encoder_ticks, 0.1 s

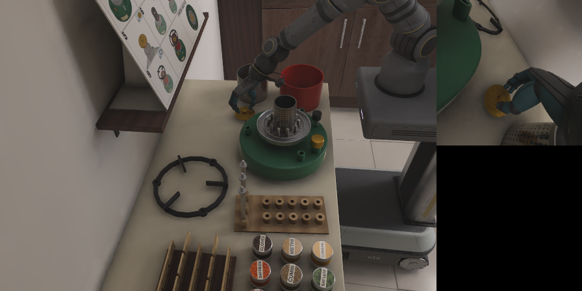R joints -34 34 -29 106 79 19 -77, 549 119 33, 0 0 -100, 94 35 0, 30, tips 13 18 104, 20 60 105, 5 60 105. Torso joints 497. Base. Camera 427 1001 775, 17 -68 -71, -98 -16 -9
1656,2439,1718,3256,2944,2267,1177,30,13,18,104,20,60,105,5,60,105,497,0,0,2048

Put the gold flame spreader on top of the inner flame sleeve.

1667,2446,1733,3257,2967,2260,1151,30,13,18,104,20,61,105,5,61,105,497,0,0,2048
